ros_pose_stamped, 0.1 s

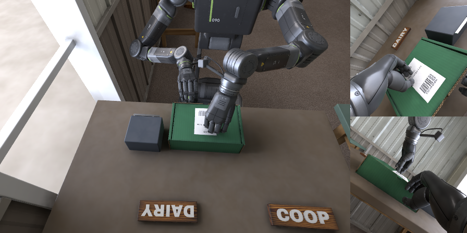R 520 -96 51, 72 19 -66, 64 17 75, 20, tips 15 29 124, 21 64 125, 4 64 125, -12 65 122, -27 66 109. L 642 -20 91, -8 -1 -100, -94 33 8, 12, tips 15 -34 124, 20 -61 126, 4 -62 126, -13 -60 122, -28 -62 109. Base. Camera 1001 -59 649, -55 -13 -83, -17 98 -5
right_pose: {position: {x: 0.5205, y: -0.0964, z: 0.0508}, orientation: {x: 0.556, y: 0.723, z: 0.323, w: 0.253}}
right_gripper: {position: 0.0195}
right_thumb: {thumb_x: 0.0149, thumb_y: 0.0294, thumb_z: 0.1242}
right_index: {index_x: 0.0212, index_y: 0.0641, index_z: 0.1250}
right_middle: {middle_x: 0.0036, middle_y: 0.0639, middle_z: 0.1250}
right_ring: {ring_x: -0.0123, ring_y: 0.0649, ring_z: 0.1215}
right_little: {little_x: -0.0271, little_y: 0.0663, little_z: 0.1091}
left_pose: {position: {x: 0.6423, y: -0.0196, z: 0.0911}, orientation: {x: 0.580, y: -0.813, z: -0.020, w: 0.037}}
left_gripper: {position: 0.0120}
left_thumb: {thumb_x: 0.0152, thumb_y: -0.0344, thumb_z: 0.1238}
left_index: {index_x: 0.0205, index_y: -0.0607, index_z: 0.1262}
left_middle: {middle_x: 0.0036, middle_y: -0.0619, middle_z: 0.1258}
left_ring: {ring_x: -0.0125, ring_y: -0.0601, ring_z: 0.1219}
left_little: {little_x: -0.0277, little_y: -0.0621, little_z: 0.1094}
base: {forward: 0.0000, left: 0.0000, turn_left: 0.000}

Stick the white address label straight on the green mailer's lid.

right_pose: {position: {x: 0.5239, y: -0.0961, z: 0.0506}, orientation: {x: 0.556, y: 0.723, z: 0.323, w: 0.253}}
right_gripper: {position: 0.0198}
right_thumb: {thumb_x: 0.0151, thumb_y: 0.0296, thumb_z: 0.1242}
right_middle: {middle_x: 0.0036, middle_y: 0.0640, middle_z: 0.1251}
right_ring: {ring_x: -0.0123, ring_y: 0.0650, ring_z: 0.1215}
left_pose: {position: {x: 0.6199, y: -0.0209, z: 0.0843}, orientation: {x: 0.580, y: -0.813, z: -0.026, w: 0.043}}
left_gripper: {position: 0.0117}
left_thumb: {thumb_x: 0.0153, thumb_y: -0.0342, thumb_z: 0.1239}
left_index: {index_x: 0.0214, index_y: -0.0592, index_z: 0.1252}
left_middle: {middle_x: 0.0037, middle_y: -0.0628, middle_z: 0.1273}
left_ring: {ring_x: -0.0126, ring_y: -0.0600, ring_z: 0.1219}
left_little: {little_x: -0.0278, little_y: -0.0621, little_z: 0.1094}
